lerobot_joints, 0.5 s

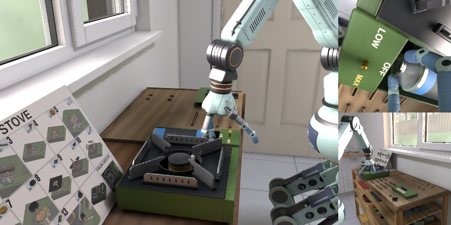R joints -44 28 97 -14 43 55, 369 365 63, 8 2 -100, 100 -2 8, 92, tips 0 -112 126, 25 10 144, -21 10 143. Torso joints 167. Base. Camera 293 1243 497, 22 -90 -37, -97 -22 -3
{"j1.pos": -44.4, "j2.pos": 28.1, "j3.pos": 97.3, "j4.pos": -14.2, "j5.pos": 43.4, "j6.pos": 54.7, "grip.pos": 65, "thumb_x.pos": 0.0, "thumb_y.pos": -112.0, "thumb_z.pos": 126.0, "index_x.pos": 25.1, "index_y.pos": 10.2, "index_z.pos": 144.1, "middle_x.pos": -20.9, "middle_y.pos": 9.7, "middle_z.pos": 143.2, "t1.pos": 167.4, "forward.pos": 0.0, "left.pos": 0.0, "turn_left.pos": 0.0}

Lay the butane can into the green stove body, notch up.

{"j1.pos": -44.1, "j2.pos": 28.1, "j3.pos": 97.5, "j4.pos": -13.8, "j5.pos": 43.1, "j6.pos": 54.4, "grip.pos": 72, "thumb_x.pos": 0.0, "thumb_y.pos": -111.6, "thumb_z.pos": 125.6, "index_x.pos": 32.9, "index_y.pos": 15.2, "index_z.pos": 143.3, "middle_x.pos": -27.3, "middle_y.pos": 13.3, "middle_z.pos": 141.6, "t1.pos": 167.4, "forward.pos": 0.0, "left.pos": -0.1, "turn_left.pos": 0.0}
